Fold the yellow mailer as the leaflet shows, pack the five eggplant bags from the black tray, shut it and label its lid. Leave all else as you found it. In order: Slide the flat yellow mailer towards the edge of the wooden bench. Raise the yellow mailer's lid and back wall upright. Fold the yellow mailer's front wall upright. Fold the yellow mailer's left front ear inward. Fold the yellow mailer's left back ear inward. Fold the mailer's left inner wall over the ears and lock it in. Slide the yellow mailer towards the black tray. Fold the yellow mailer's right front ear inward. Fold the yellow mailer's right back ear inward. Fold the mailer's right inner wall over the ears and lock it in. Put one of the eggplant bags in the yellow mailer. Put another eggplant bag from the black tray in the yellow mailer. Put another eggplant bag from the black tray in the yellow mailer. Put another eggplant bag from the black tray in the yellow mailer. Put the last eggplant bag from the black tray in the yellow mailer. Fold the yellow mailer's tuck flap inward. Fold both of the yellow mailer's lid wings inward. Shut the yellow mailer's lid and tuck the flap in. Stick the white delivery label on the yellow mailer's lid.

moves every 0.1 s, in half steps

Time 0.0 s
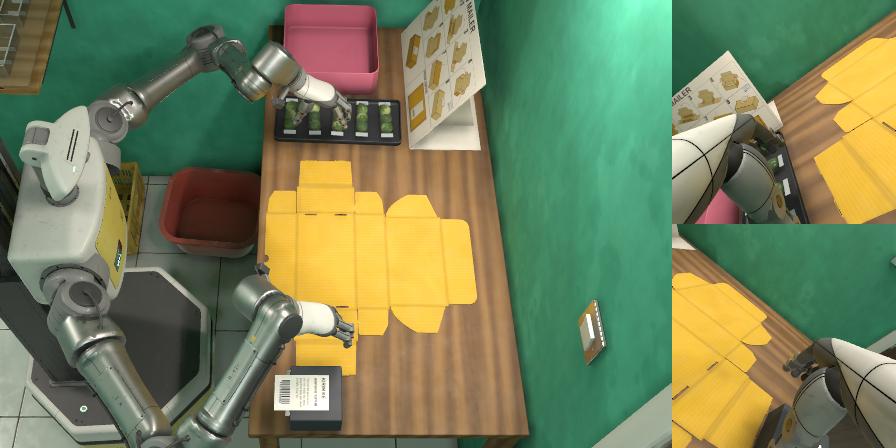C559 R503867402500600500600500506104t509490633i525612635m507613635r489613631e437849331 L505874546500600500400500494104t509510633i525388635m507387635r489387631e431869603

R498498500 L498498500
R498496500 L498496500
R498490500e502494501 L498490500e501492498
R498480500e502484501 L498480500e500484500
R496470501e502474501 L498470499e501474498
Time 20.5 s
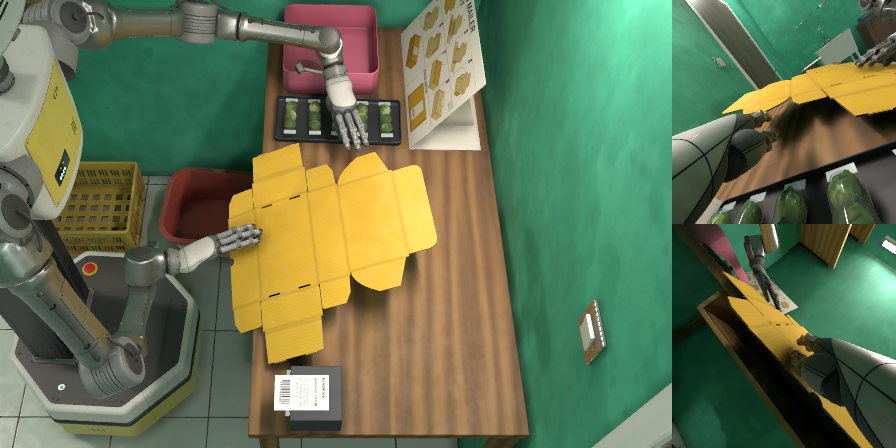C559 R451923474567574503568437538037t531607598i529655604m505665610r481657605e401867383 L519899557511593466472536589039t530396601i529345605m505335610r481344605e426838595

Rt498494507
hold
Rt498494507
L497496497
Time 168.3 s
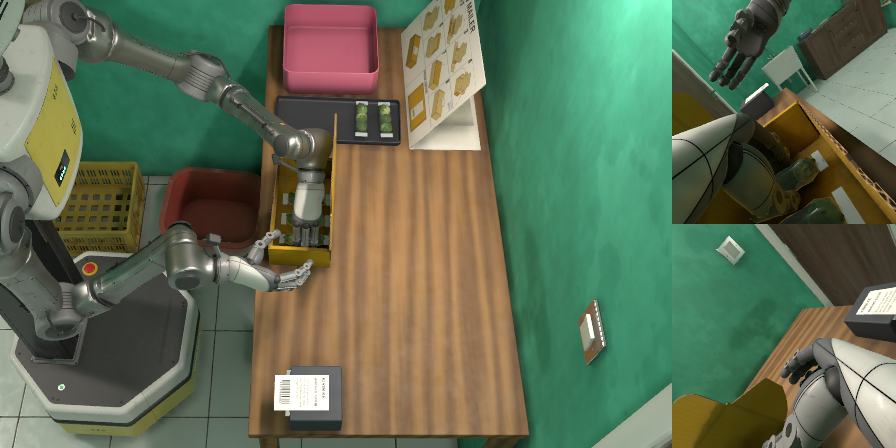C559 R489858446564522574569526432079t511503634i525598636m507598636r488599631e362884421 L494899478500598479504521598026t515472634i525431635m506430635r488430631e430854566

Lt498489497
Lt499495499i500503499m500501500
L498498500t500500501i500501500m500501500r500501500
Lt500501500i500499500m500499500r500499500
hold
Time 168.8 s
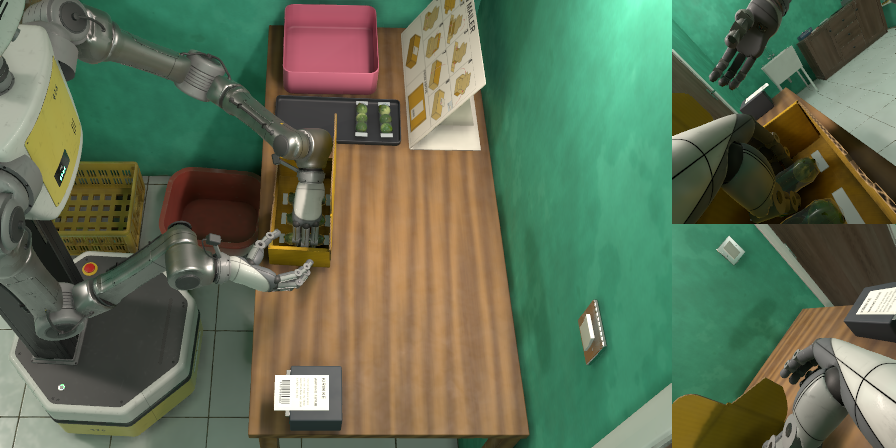C559 R489858446564522574569526432079t511503634i525598636m507598636r488599631e362884421 L494899478500598479504521598028t514474635i525430635m506430635r488430632e430854566

Lt500500499i500499500m500498500r500498500
Lt500501500i500499500m500498500r500498500
Lt499504500i500495500m500495500r500495500
Lt499506500i500490500m500493500r500492500
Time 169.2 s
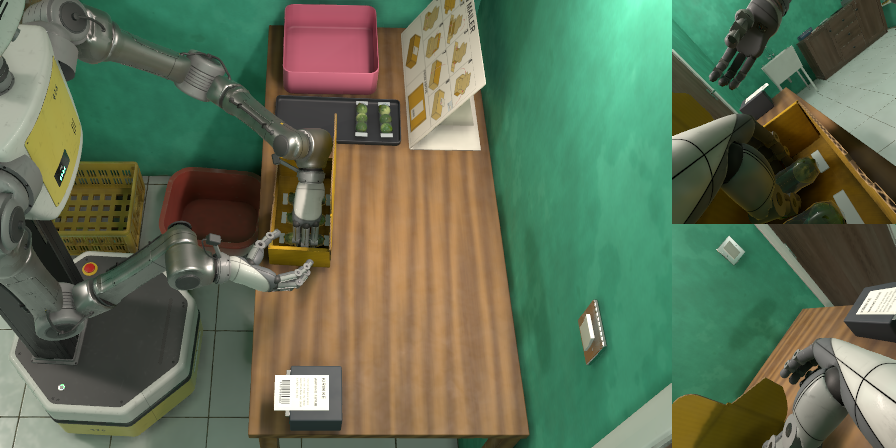C559 R489858446564522574569526432079t511503634i525598636m507598636r488599631e362884421 L494899478500598479504521598032t514476634i525428636m506427635r488427632e430854566

Lt499506500i500492500
Lt500503500m500496500
Lt500500499m500497500
Lt500499500m500497500
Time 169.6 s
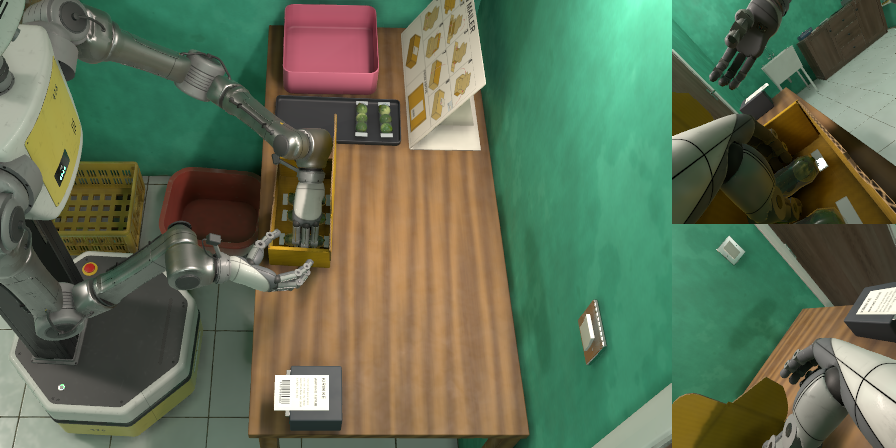C559 R489858446564522574569526432079t511503634i525598636m507598636r488599631e362884421 L494899478500598479504521598044t514480634i525420636m507421635r488420632e430854566

L498476499t500499500i500501500
L496436499m500498500
L495410505500498500500t500499500
L494410518500494502500t500499500m500501500
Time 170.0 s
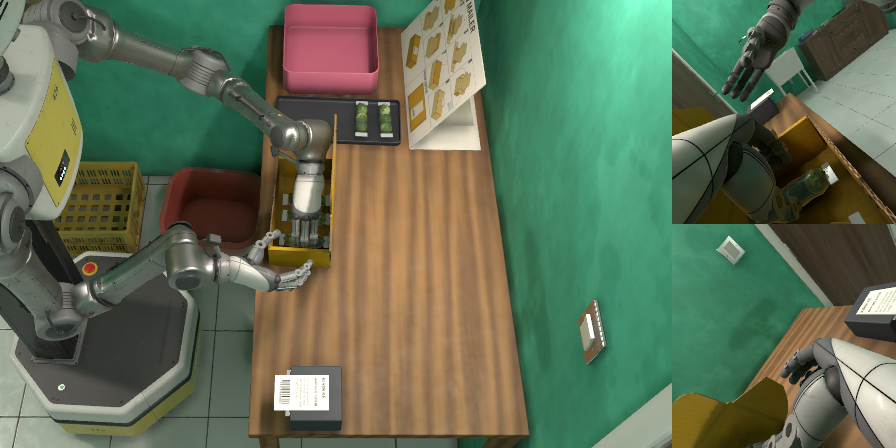C559 R489858446564522574569526432079t511503634i525598636m507598636r488599631e362884421 L494889478500598479504521598044t514479634i525421636m507419635r488420632e431852568

L496432540500486502500t500499500
L500460572502474501500
L500482597502464501500
L500490605500460502500e439510569
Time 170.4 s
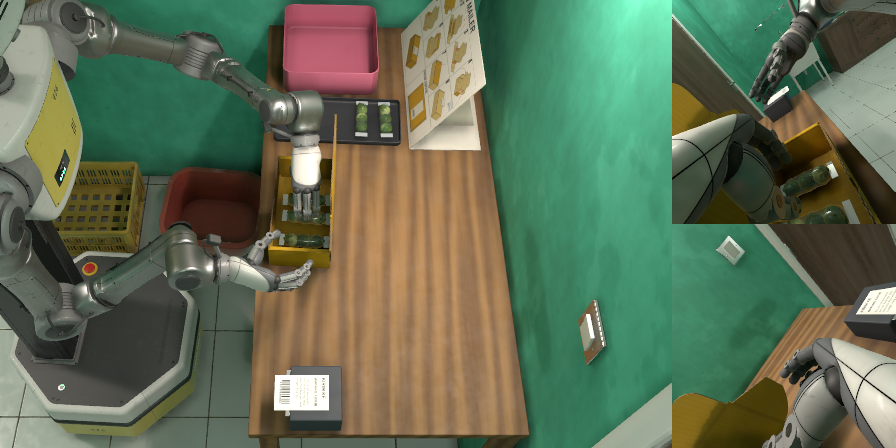C559 R489858446564522574569526432079t511503634i525598636m507598636r488599631e362884421 L494879491502598481487519597042t514479634i525421636m507420635r488420632e426850580

L500490605500462502500e440510563
L499490603503462503500
L501490603503462503500
L501490603502460501500
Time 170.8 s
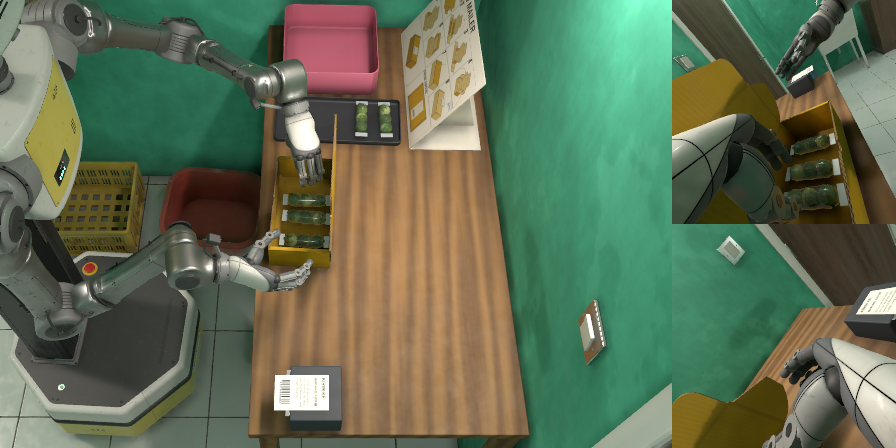C559 R489858447564522574569526432079t511503634i525598636m507598636r488599631e362884421 L494877513506598482460518590042t514479634i525421636m507420635r488420632e413851593

L501490603504460501500
L499490603505462503500
L503490602503462503500
L507492599502460501500e453500526
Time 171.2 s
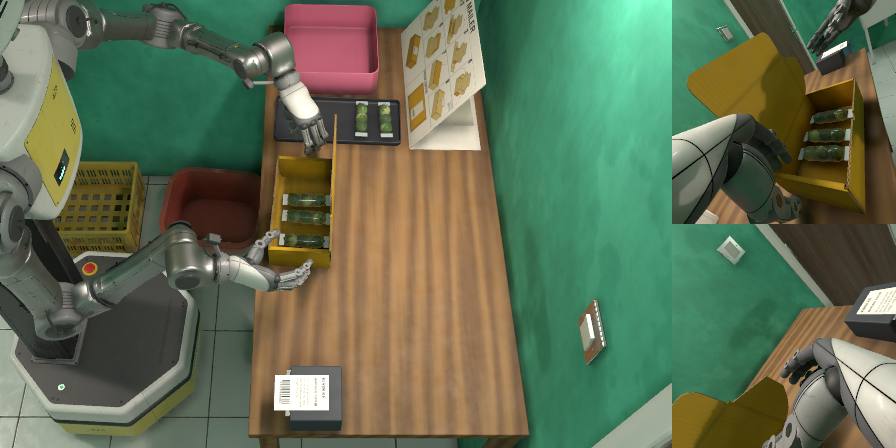C559 R489858447564522574569526432079t511503634i525598636m507598636r488599631e362884421 L494876535508599486437516576042t514479634i525421636m507420635r488420632e401850603

L513494594502460501500
L521498583504462501500
L534502576504462501500
L546506567504460501500
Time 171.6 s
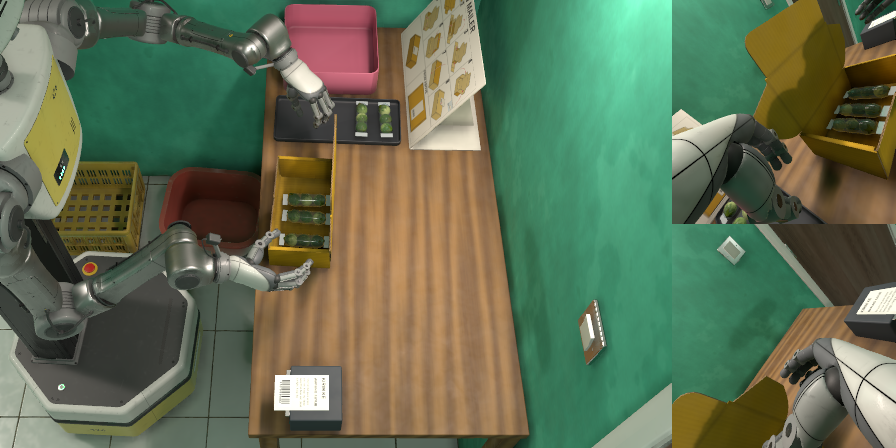C559 R489858447564522574569526432079t511503634i525598636m507598636r488599631e362884421 L499875554511599490418514555042t514479634i525421636m507420635r488420632e395850606

L559510555504460501500
L571514544504460501500
L583518535502462501500
L592522528502462501500
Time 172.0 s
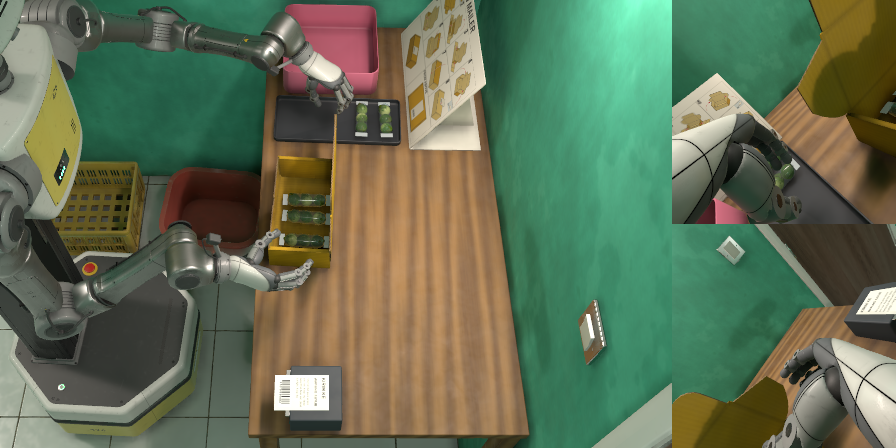C559 R489858447564522574569526432079t511503634i525598636m507598636r488599631e362884421 L510878564511599494407512533042t514479634i525421636m507420635r488420632e402853600

L597524525504460501500
L599524522506460500500
L576518516504470501500
L538508505504484499500
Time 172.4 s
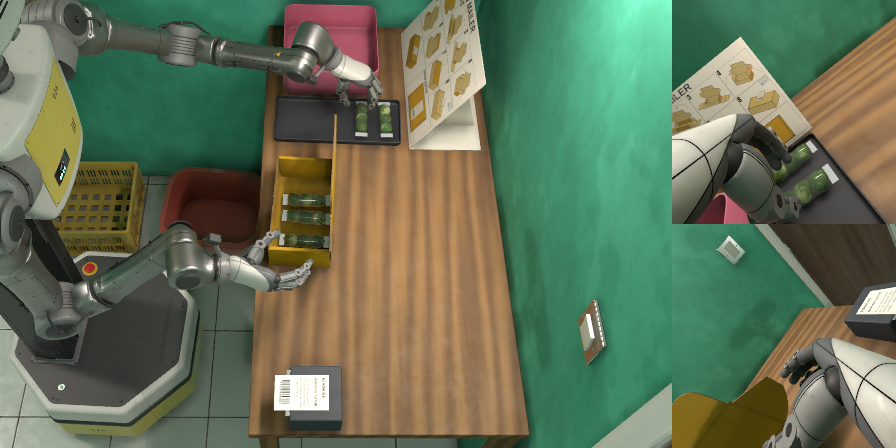C559 R489858447564522574569526432079t511503634i525598636m507598636r488599631e362884421 L531884571509600499401509505042t514479634i525421636m507420635r488420632e416853588

hold
L497496497
hold
hold
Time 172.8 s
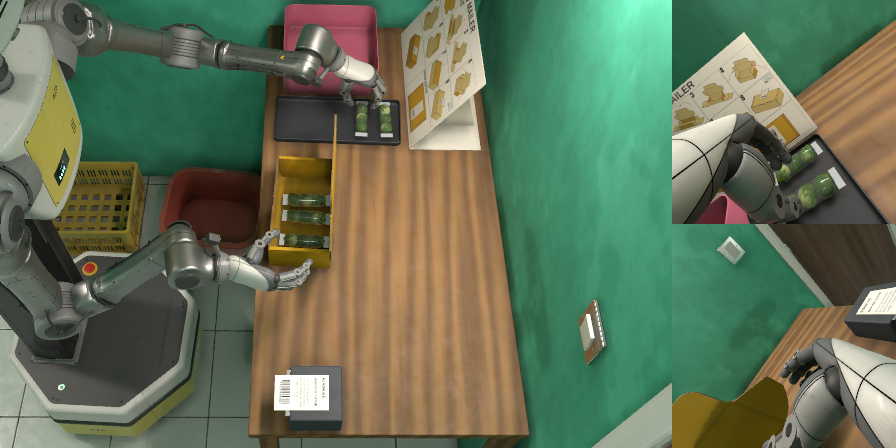C559 R489858447564522574569526432079t511503634i525598636m507598636r488599631e362884421 L532884571510599500401510503042t514479634i525421636m507420635r488420632e417853587

hold
L501498496
hold
L499498496
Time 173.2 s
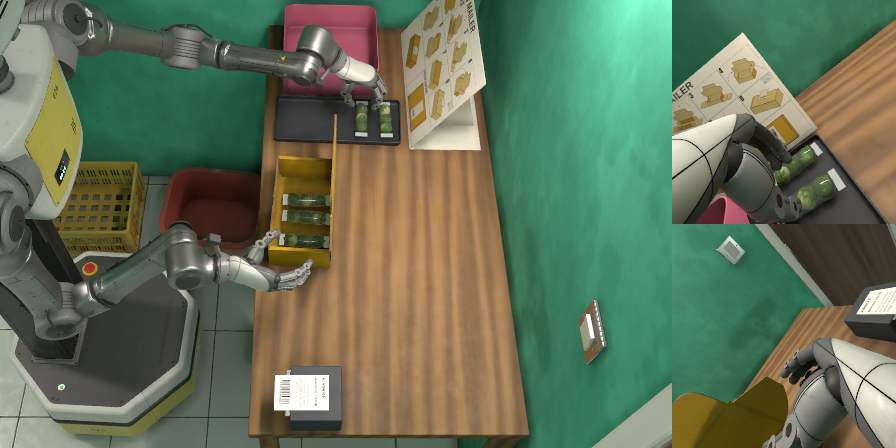C559 R489858447564522574569526432079t511503634i525598636m507598636r488599631e362884421 L533884571510599500401510503042t514479634i525421636m507420635r488420632e417853587

hold
hold
L498532499
L498566499
L498578499
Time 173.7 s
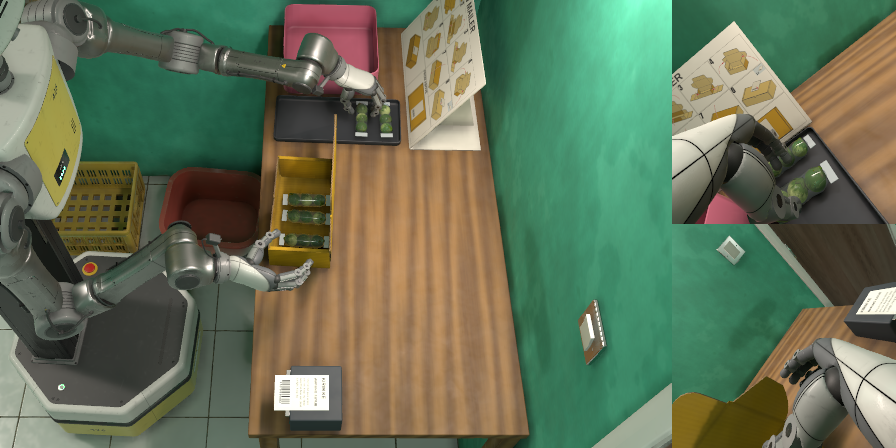C559 R489858447564522574569526432079t511503634i525598636m507598636r488599631e362884421 L533893571510599500401510503042t514479634i525421636m507420635r488420632e417855585

L498562499
L497534497
L498510499
hold
hold
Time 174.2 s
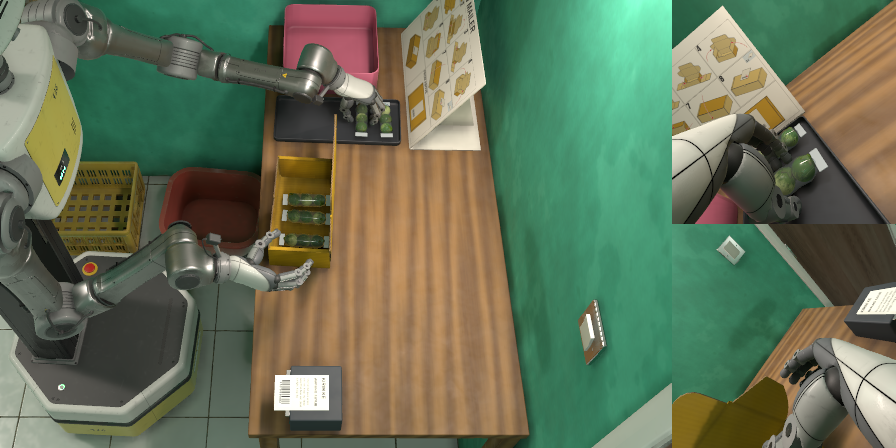C559 R489858447564522574569526432079t511503634i525598636m507598636r488599631e362884421 L533900571510599500401510503042t514479634i525421636m507420635r488420632e416857583

L498498499
hold
L496498499
L496496501
L496496501
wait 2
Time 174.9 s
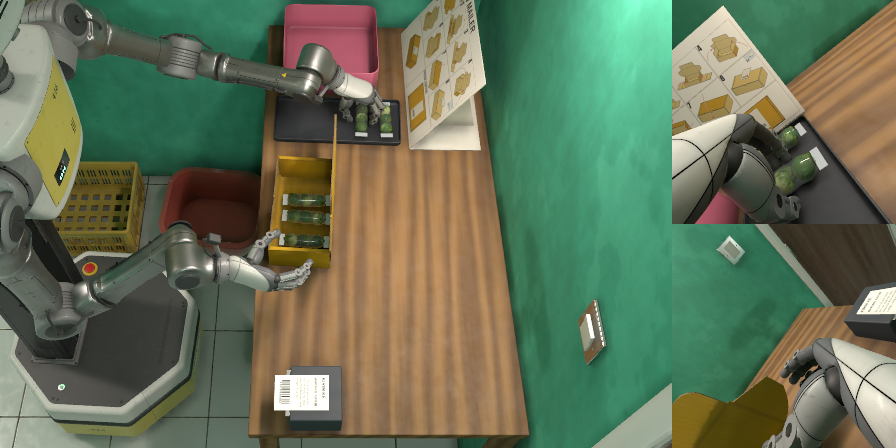C559 R489858447564522574569526432079t511503634i525598636m507598636r488599631e362884421 L533900571510599500401510503042t514479634i525421636m507420635r488420632e415857583

hold
Lt501497500i500504500m500503500r500504500
Lt501495500i500506500m500505500r500506500
hold
Lt501496500i500506500m500505500r500506500
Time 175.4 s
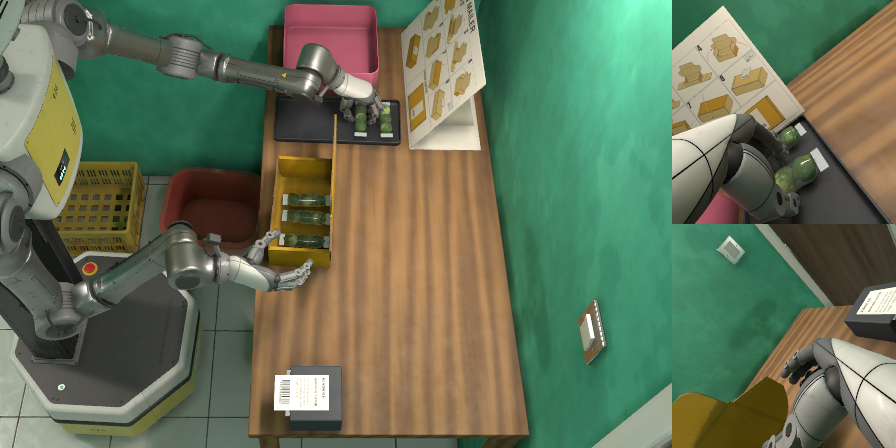C559 R489858447564522574569526432079t511503634i525598636m507598636r488599631e362884421 L533900571510599500401510503033t514475634i525426636m506425635r488425632e415857583

Lt500501500i500506500m500505500r500506500
Li500501500m500505500r500501500
Lm500505500
Lm500502500
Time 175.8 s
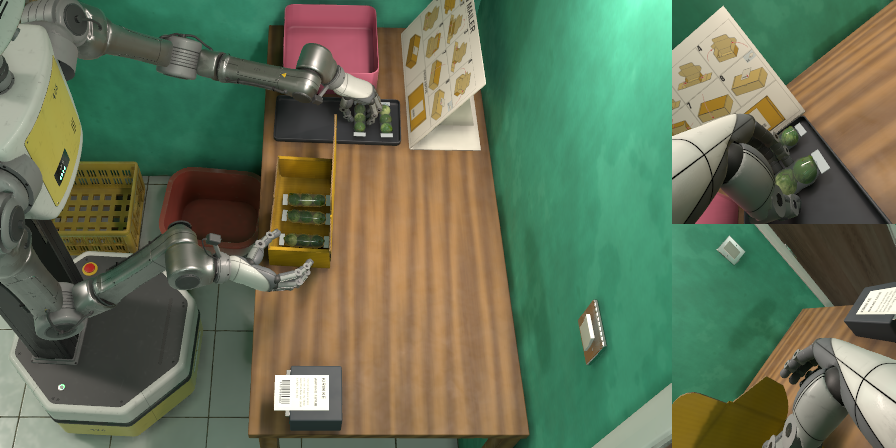C559 R489858447564522574569526432079t511503634i525598636m507598636r488599631e362884421 L533900571510599500401510503032t514477634i525427636m507429636r488427632e415857583

Lt501494499i499505499m500501499r500502499
Lt501489498i499508498
Lt501487498i499509498m500503499
Lt501488498
L498476499t501489498m500504499
